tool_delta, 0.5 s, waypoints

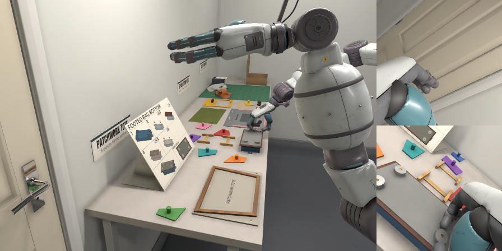R 387 587 1406, 1 100 1, -100 1 10, 14, tips 24 34 133, 26 82 135, 8 54 92. L 19 48 672, -73 9 68, 66 -19 73, 119, tips 21 14 152, 30 -130 154, 6 -130 154. Base. Camera 636, 0 36 93, 100 1 0

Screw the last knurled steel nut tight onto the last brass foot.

R501503498500501428501i500500500m500500500 L500499500t500500500i500500500m500500500 B500500500
